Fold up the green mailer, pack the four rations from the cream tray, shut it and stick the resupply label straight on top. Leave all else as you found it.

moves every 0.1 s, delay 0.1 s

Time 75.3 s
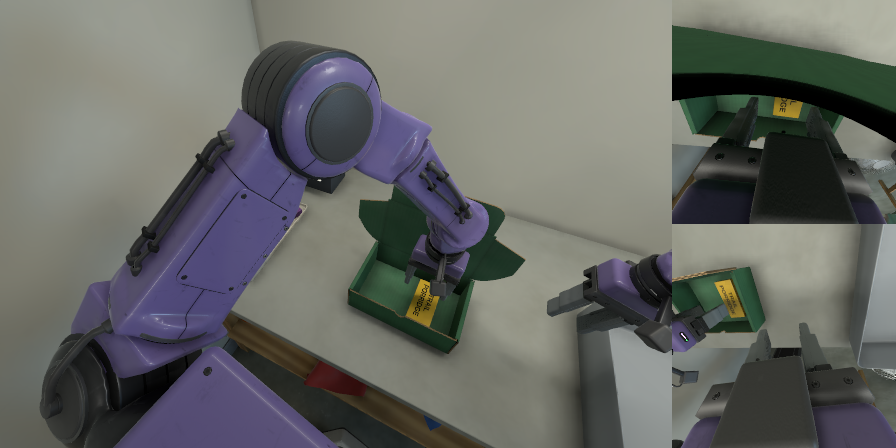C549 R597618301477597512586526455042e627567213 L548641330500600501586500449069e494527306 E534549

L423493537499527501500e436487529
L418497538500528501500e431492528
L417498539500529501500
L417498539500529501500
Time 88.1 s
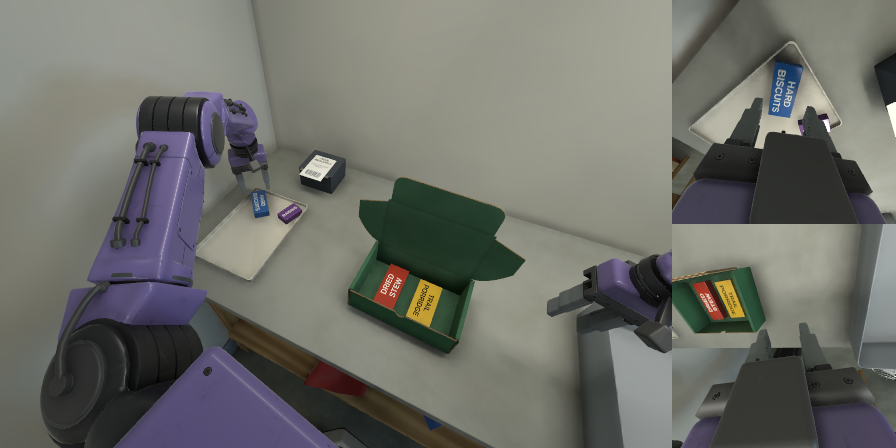C549 R597618301477597512586526455042e627567213 L440647412500600500595500530058e449555337 E534549

L500536500
L501526500
L500516500
hold
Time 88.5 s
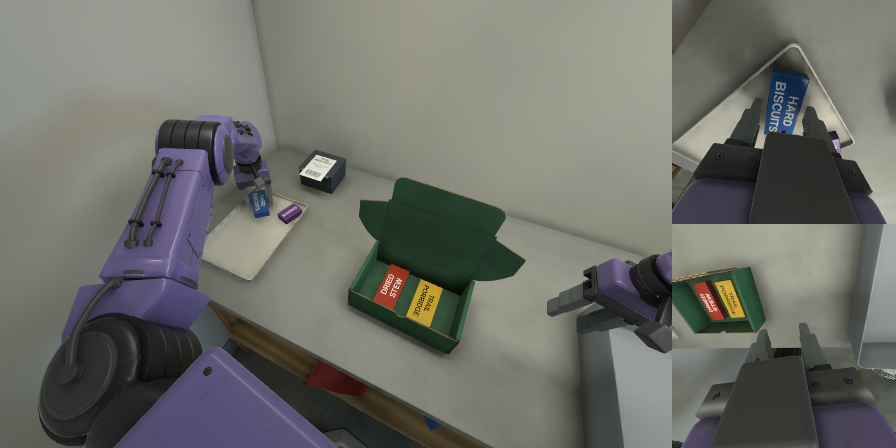C549 R597618301477597512586525455042e627567213 L440660411500600500595500530058e449564339 E534549

L500503500500500500497
hold
L500500500500500500497
hold
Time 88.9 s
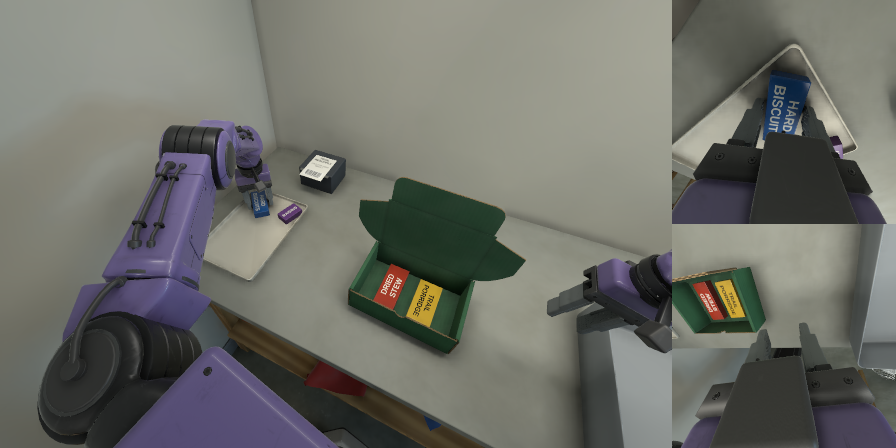C549 R597618301477597512586526455042e627567213 L440662411500600500595500530055e449566339 E534549

L500500500500500500497
hold
L500500500500500500497
hold
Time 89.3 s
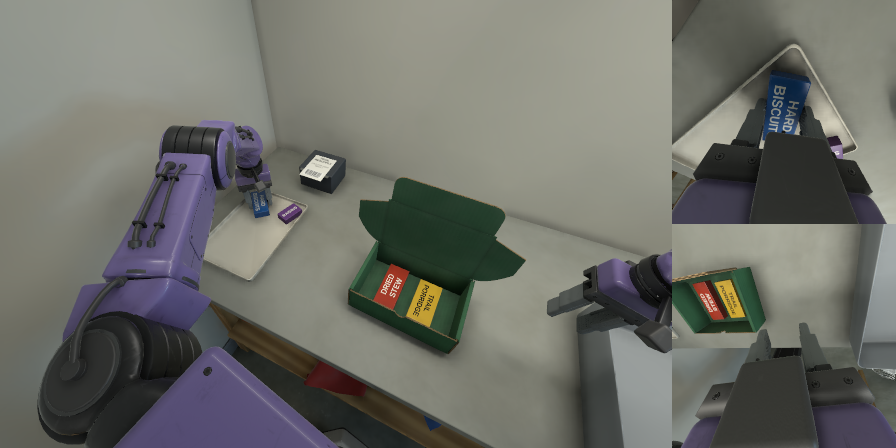C549 R597618301477597512586526455042e627567213 L440662412500600500595500530049e449566339 E534549

L500500500500500500497
hold
L499500499500500500497
hold
L499495500
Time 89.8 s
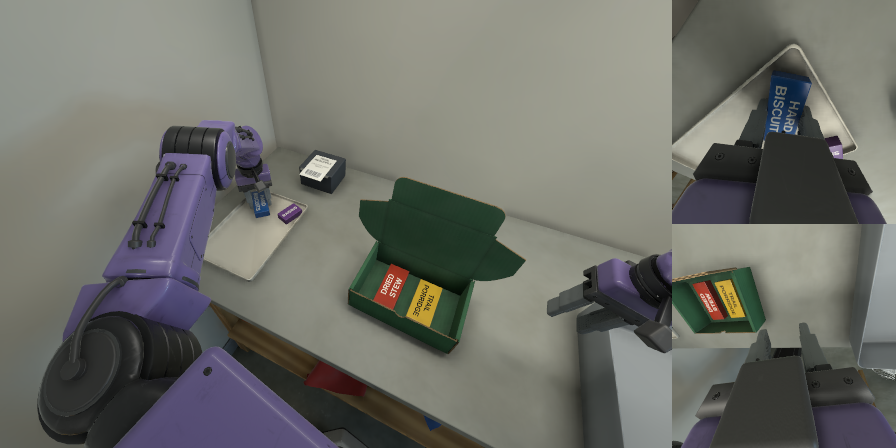C549 R597618301477597512586526455042e627567213 L440662412500600500595500530044e449566339 E534549

L500485500
L502472498500501500500
L505458495500502500500
L514454485500506500500
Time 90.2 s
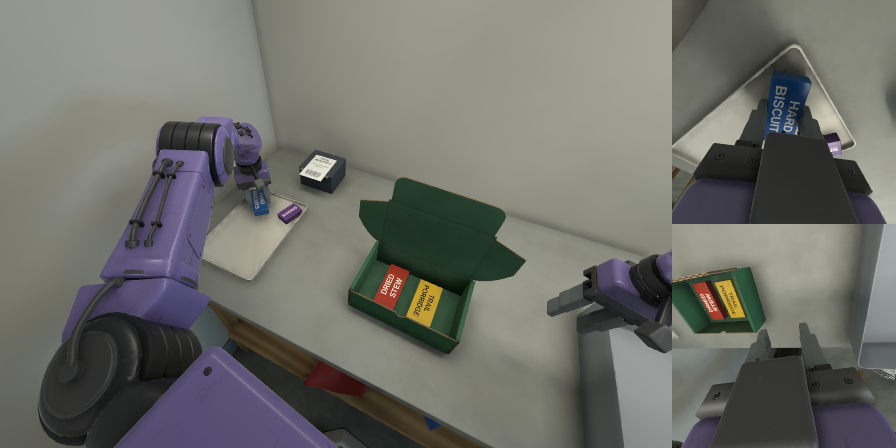C549 R597618301477597512586525455042e627567213 L440659411500600500596500530044e449563338 E534549

L525459472500511500500
L537469457500516500500
L546478446500520500500
L552484438499523500500
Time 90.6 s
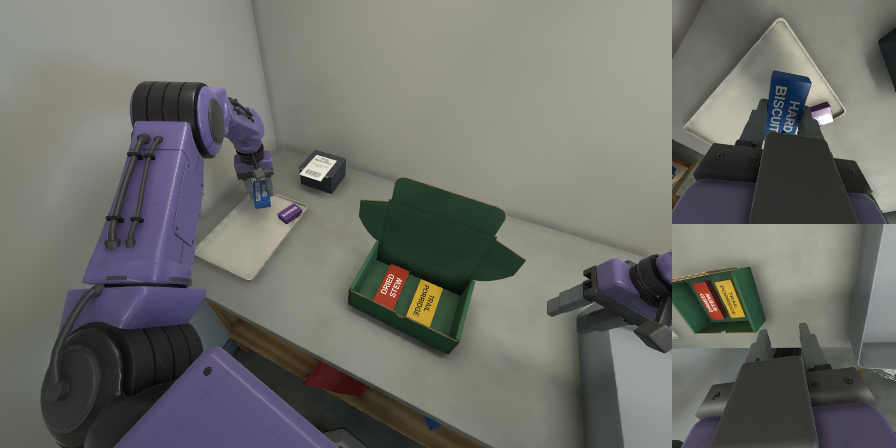C549 R597618301477597512586525455042e627567213 L446646405500600500598500520044e451546334 E534549

L555487435499524501500
L556488433499525501500
L556489433499525500500
L557489434499525500500
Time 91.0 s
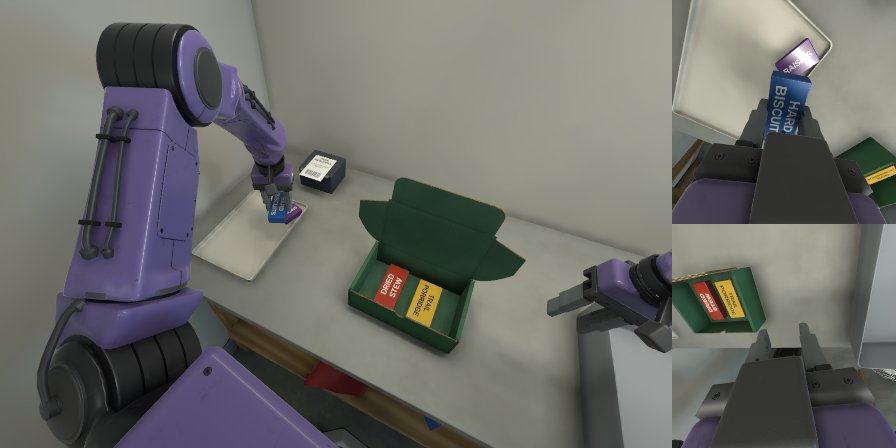C549 R597618301477597512586525455042e627567213 L463641385500600501600500495044e458529324 E534549

L558490435499524500500
L560491439499521500500
L564494443499517500500
L569496449499513500500
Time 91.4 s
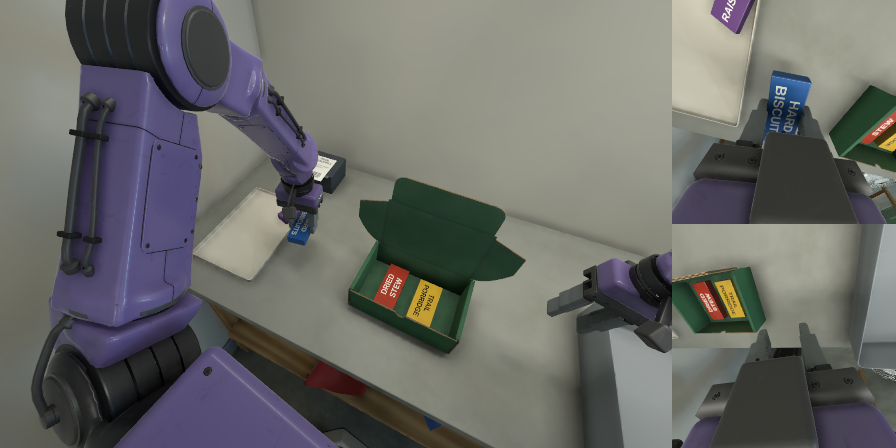C549 R597618301477597512586525455042e627567213 L482638365500600500595500469044e466519313 E534549

L574499455
L577501459500505499500
L579502460500504499500
L580502460
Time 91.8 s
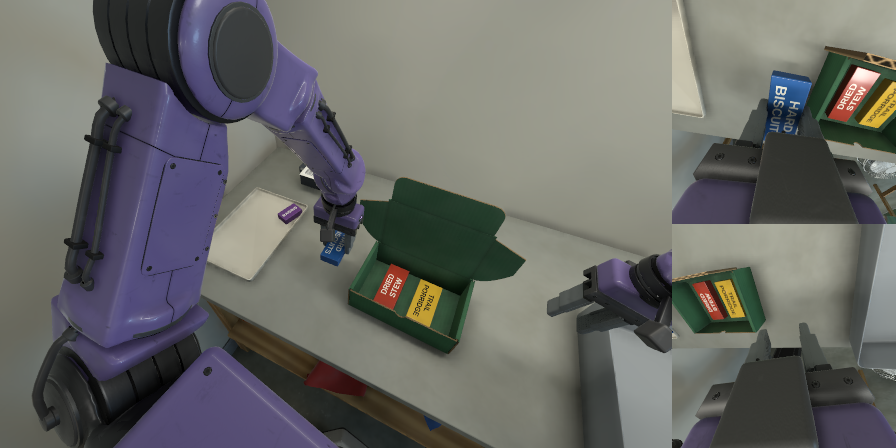C549 R597618301477597512586525455042e627567213 L504637351499600500591501459044e478517305 E534549

L580502460499503500500
L580503460499503500500e538516482
L580503460499503499500e530518492
L573503463499503499500e521519502
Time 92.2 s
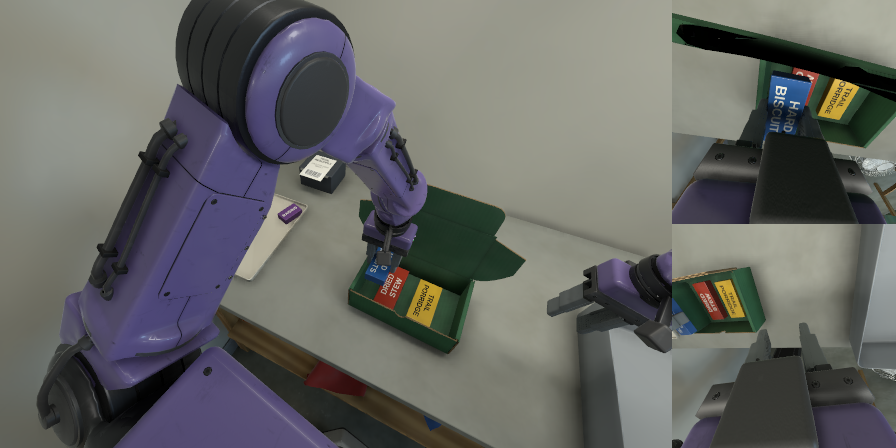C549 R597618301477597512586525455042e627567213 L529637339499600501590501456044e491520298 E534549

L560502470e514517508
L542501479e508514510
L524500488
hold
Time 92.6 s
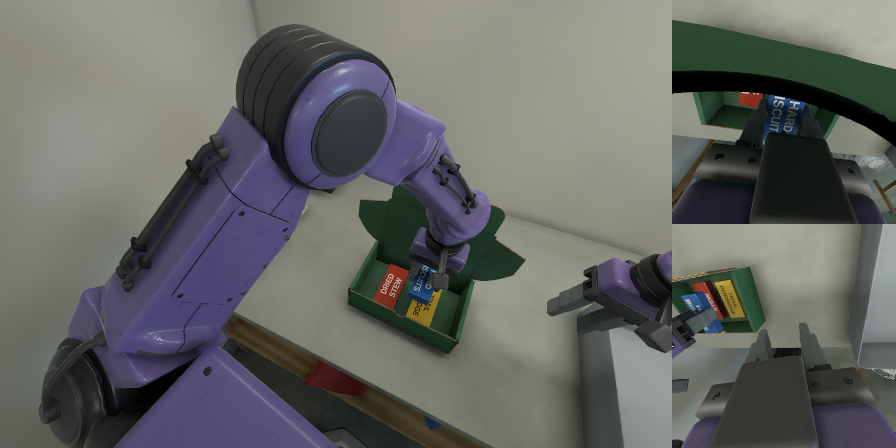C549 R597618301477597512586526455042e627567213 L550638329499600500588501453044e497525299 E534549

hold
hold
hold
L500507500
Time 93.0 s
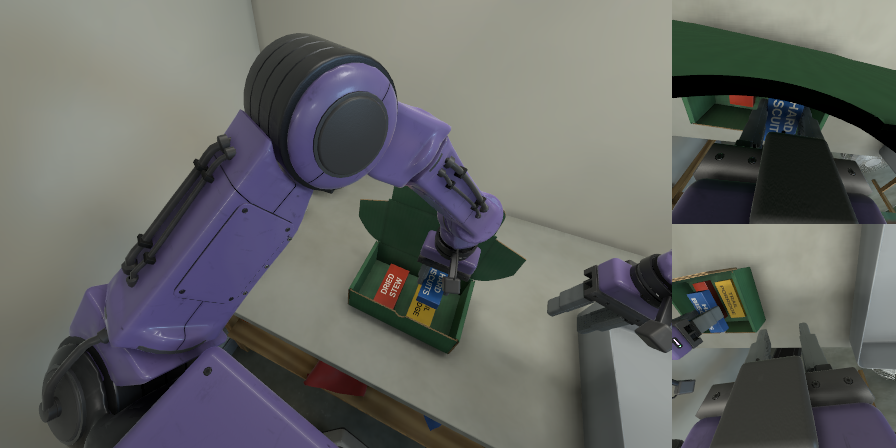C549 R597617301477597512586526455042e627567213 L553638328500600500588500453044e498526300 E534549

L500515500e503509508
L500529500e507517514
L500539500e511523515
L500541500e513524512
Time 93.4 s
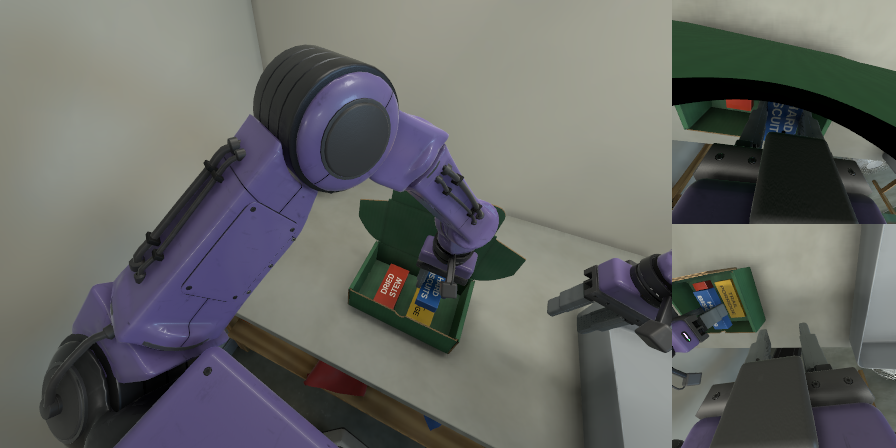C549 R597617301477597512586526455042e627567213 L553644328500600500588500453044e499529302 E534549

L500535500e512522508
L500524499e507516506
L500515499e503510506
hold
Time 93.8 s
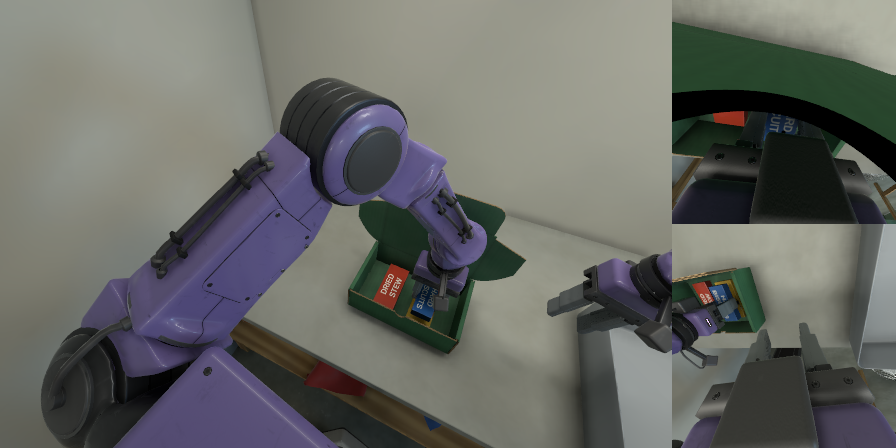C549 R597618301477597512586526455042e627567213 L553654328500600500588500453044e502536305 E534549

L500503500500500500515
hold
hold
hold
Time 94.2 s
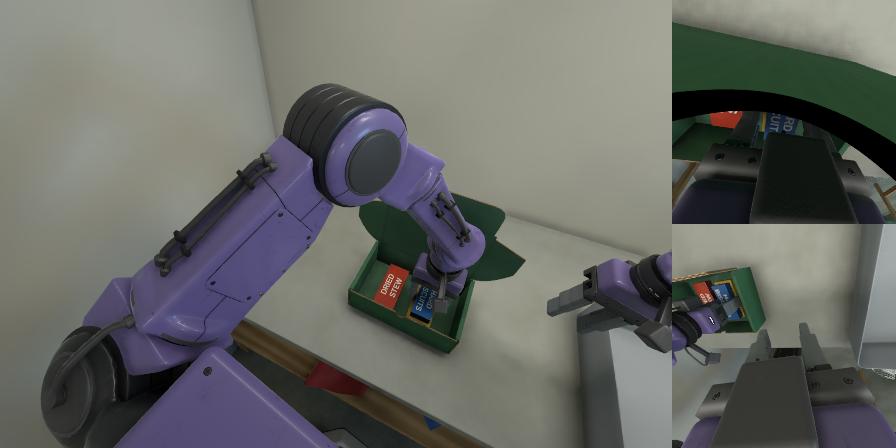C549 R597618301477597512586526455042e627567213 L553656328500600500588500453059e503537306 E534549

L500498500
L499489500
L499478500
L495463502
L489453505500501500500
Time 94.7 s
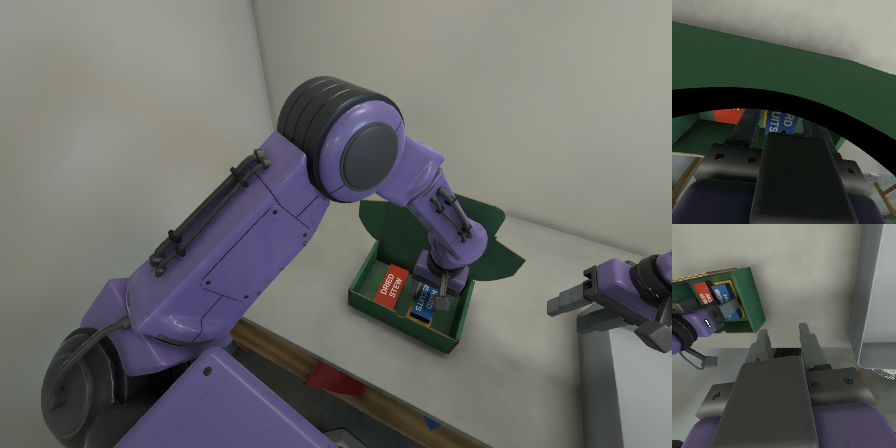C549 R597618301477597512586526455042e627567213 L553652328500600500588500453059e502536306 E534549

L473457513500502500500
L456468521500503500500
L438482530500504500500
L427490535500504500500
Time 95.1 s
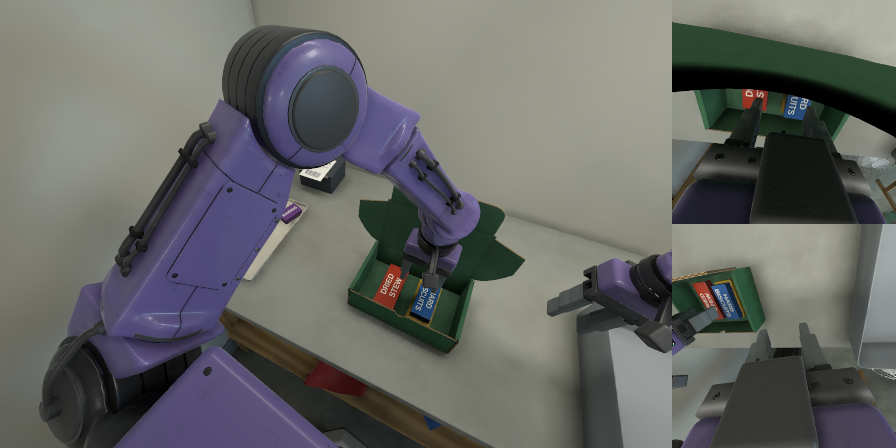C549 R597618301477597512586526455042e627567213 L544639332500600500587500452059e493526305 E534549

L422495537500505500500e445485520
L420497538500505500500e443489520
L419498538500505501500e441493518
L419498538500505501500
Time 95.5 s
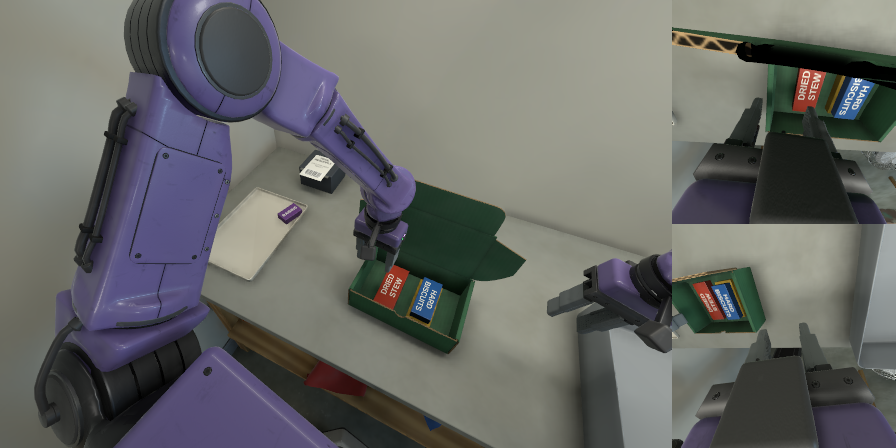C549 R597618301477597512586526455042e627567213 L519637344501600500585499447059e476520311 E534549

L420499540500505501500
L423499543500505501497
L430501551500505501500
L439503560500506501497
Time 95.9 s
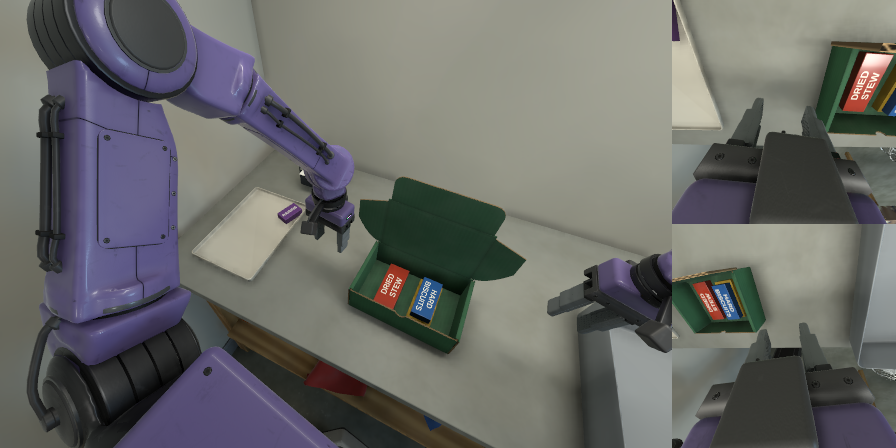C549 R597617301477597512586526455042e627567213 L494636357501600500582499442056e457519315 E534549

L447505569500507501500
L453507576500507501500e472537529
L456508579501507501500e478543530
L457508579501507501500
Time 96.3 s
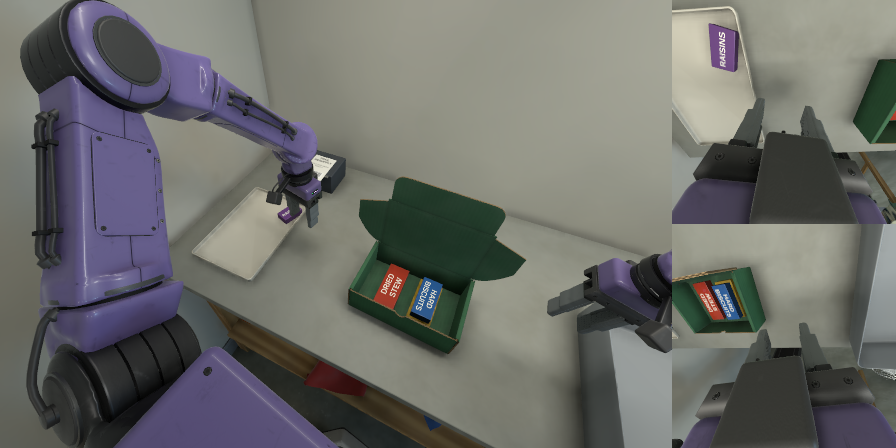C549 R597617301477597512586526455042e627567213 L478638378501600499577499436053e444527322 E534549

L463507569501506501500
L470505555501505501497
L482503534
L491501518
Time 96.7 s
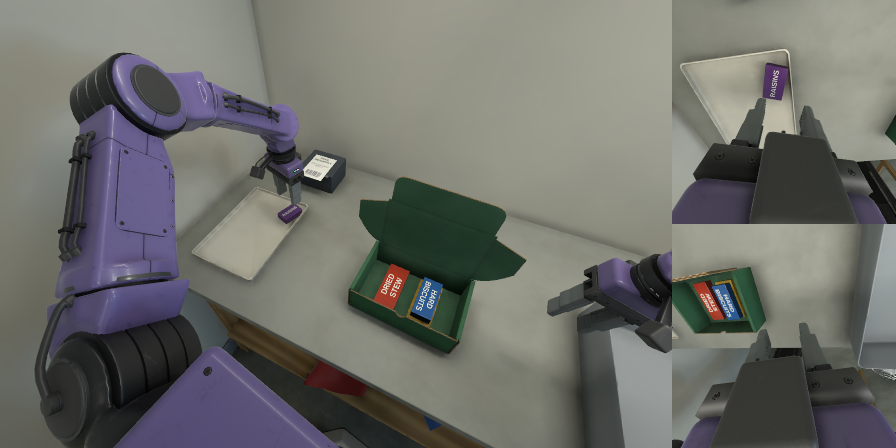C549 R597617301477597512586525455042e627567213 L466640398500600499573499431050e441541330 E534549

hold
hold
hold
hold
hold
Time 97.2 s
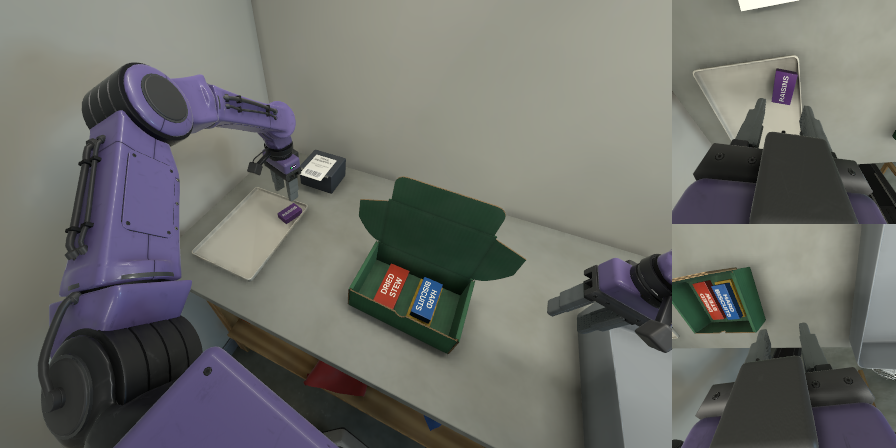C549 R597617301477597512586526455042e627567213 L465640401500600500572500431050e441544332 E534549

hold
L499507499
L498516499
L498531498
L498542498
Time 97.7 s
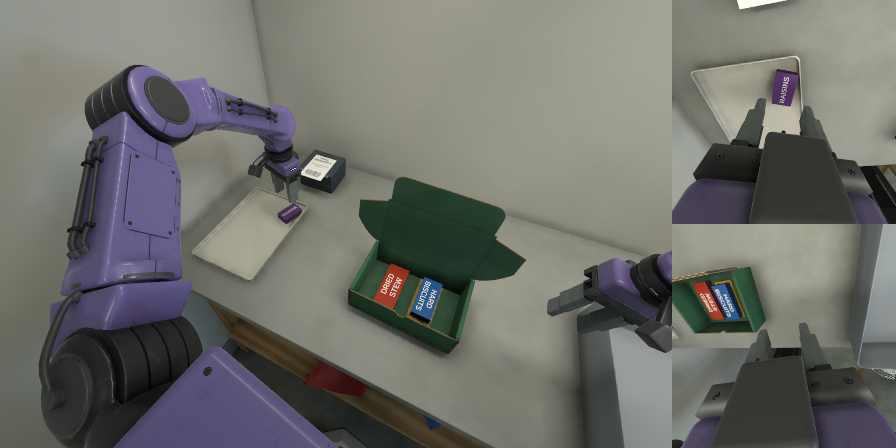C549 R597617301477597512586526455042e627567213 L464643401500600500572500431050e441545333 E534549

L498544498
L499540498
L500529499
L500520499
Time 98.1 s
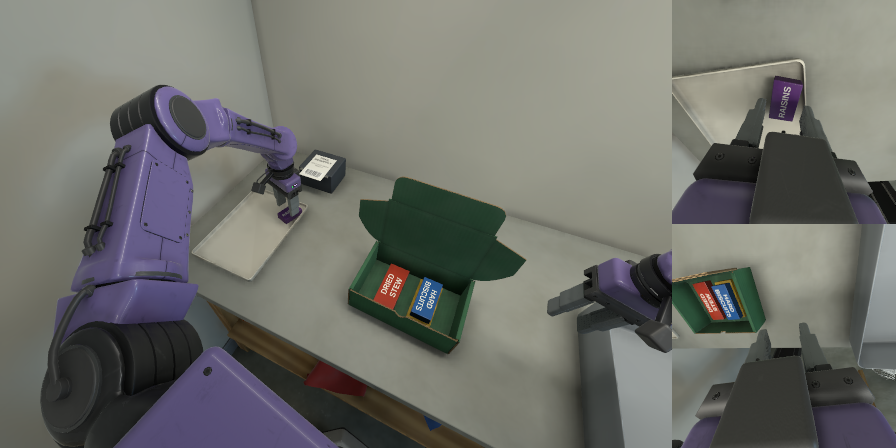C549 R597617301477597512586525455042e627567213 L464657400500600499572500431050e443552335 E534549

L500511500
L500505500501500500497
hold
L500500500500501500500
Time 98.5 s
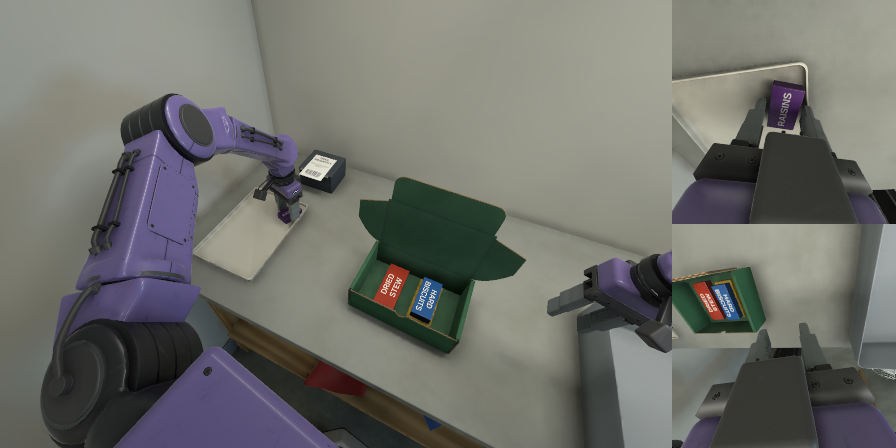C549 R597617301477597512586526455042e627567213 L464660400500600500572500431047e444555336 E534549

L500500500500501500497
hold
L500500500500500500497
hold
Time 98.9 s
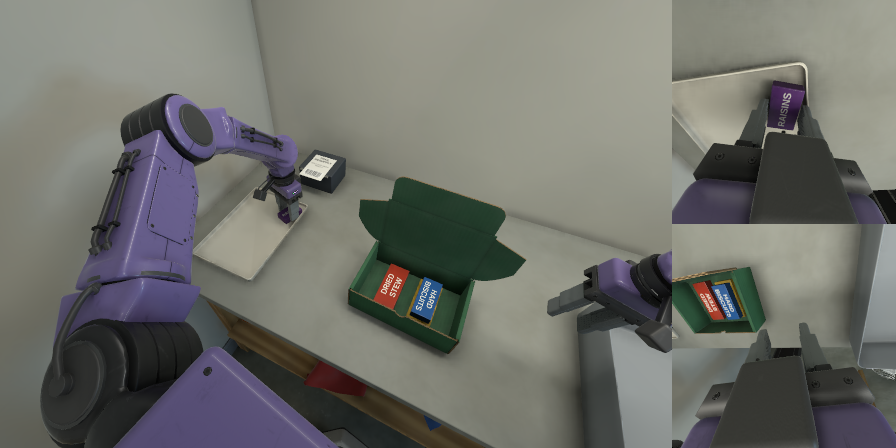C549 R597617301477597512586526455042e627567213 L464661400500600500572500430041e444555336 E534549

L500499500500500500497
hold
L500499500500500500497
L500498499
L500491499
L500480499
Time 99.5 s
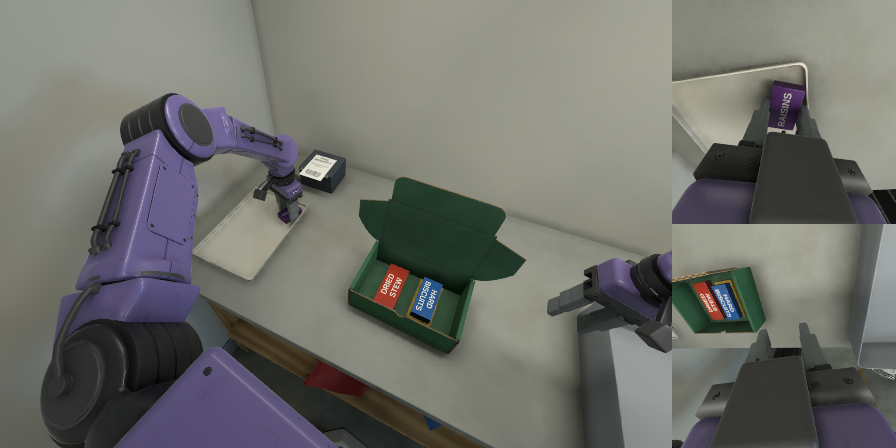C549 R597617301477597512586526455042e627567213 L464660400500600500572500430039e444555336 E534549

L502466496500499500500
L505455491e489469487
L512455477500497500500
L520461461500495500500
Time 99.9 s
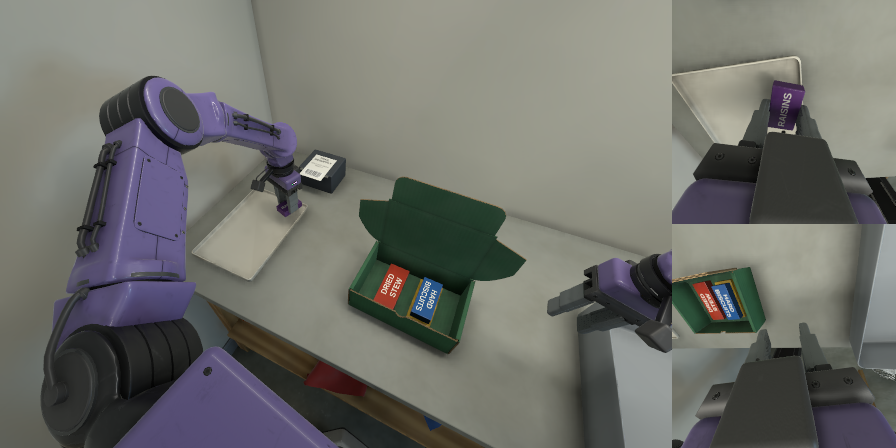C549 R597617301477597512586526455042e627567213 L465650399500600500572500431039e442548334 E534549

L529471445499492500500
L534477435499491500500
L537482429499490500500
L539484427499490500500
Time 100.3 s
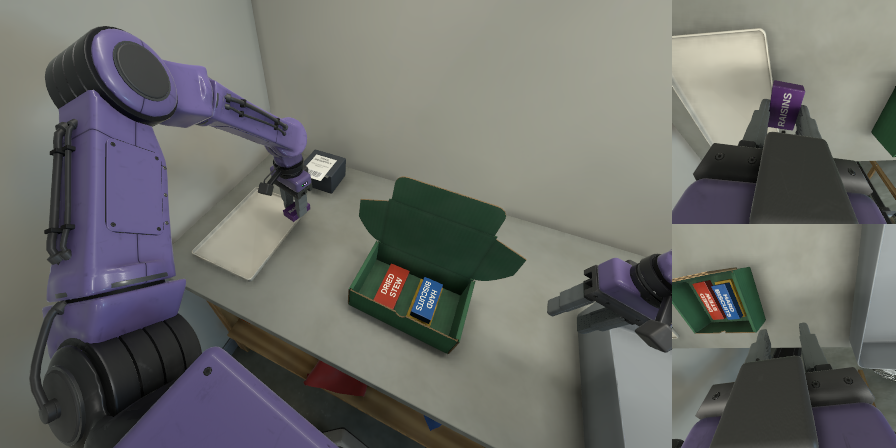C549 R597617301477597512586525455042e627567213 L474640383500600500577500437039e442534327 E534549

L543487429499491500500
L549489435499492500500e532470474
L557494443499493500500e539480479
L565498451499494500500e545488484
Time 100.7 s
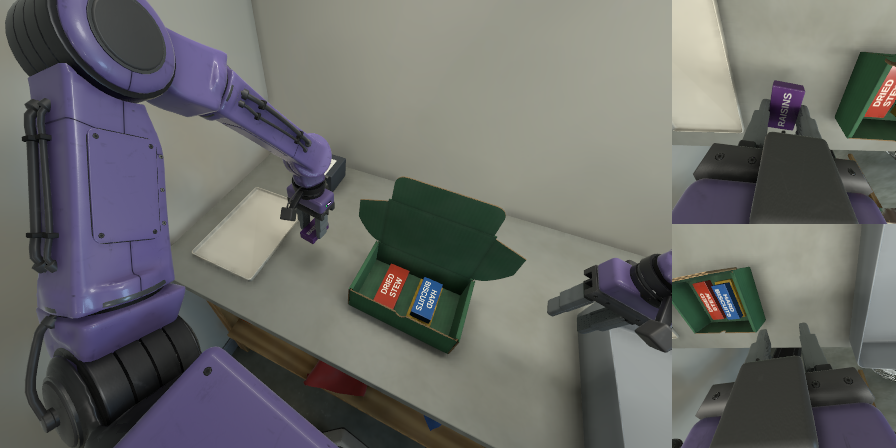C549 R597617301477597512586525455042e627567213 L488636361500600500583500445039e450521317 E534549

L572501456499495500500e551496487
L575502460500495500500e553500488
L577503461500496500500e554504487
L576503462500496499500
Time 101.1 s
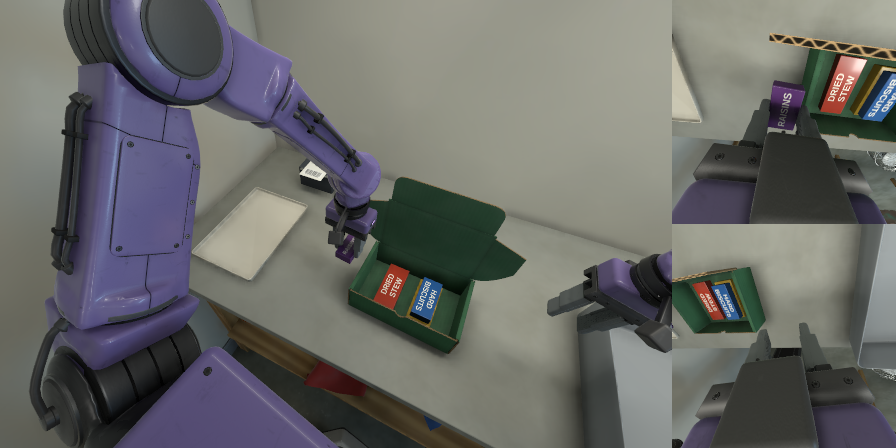C549 R597618301477597512586525455042e627567213 L511636348499600501586501450039e466518312 E534549

L566503466499497499500
L552502473
L532502483
L516501492499499499500
